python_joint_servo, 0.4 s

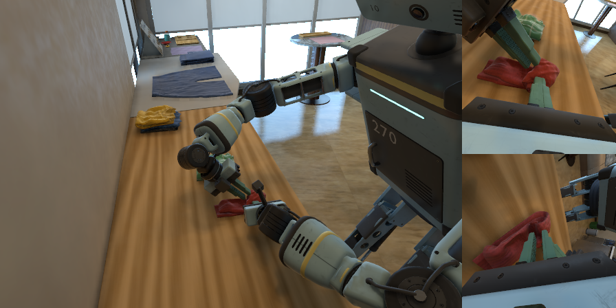R joints 96 20 -91 57 113 -106 -40, 472 -150 852, -69 12 -72, -70 14 70, 13. L joints 81 21 -88 89 -78 28 -50, 447 -110 833, -3 -87 -50, -100 4 -1, 0. Torso joints 438. Base. Camera 652 506 1445, -18 -82 -55, -97 24 -4
right.servo_j([1.683, 0.347, -1.586, 0.994, 1.973, -1.851, -0.701])
right.gripper.move(0.013)
left.servo_j([1.420, 0.370, -1.543, 1.561, -1.360, 0.496, -0.871])
left.gripper.move(0.000)
torso.move(0.438)
base.move(0.000, 0.000, 0.000)

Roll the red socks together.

right.servo_j([1.741, 0.503, -1.587, 1.360, 1.864, -1.654, -0.472])
left.servo_j([1.415, 0.368, -1.542, 1.555, -1.357, 0.497, -0.879])
left.gripper.move(0.003)
torso.move(0.439)
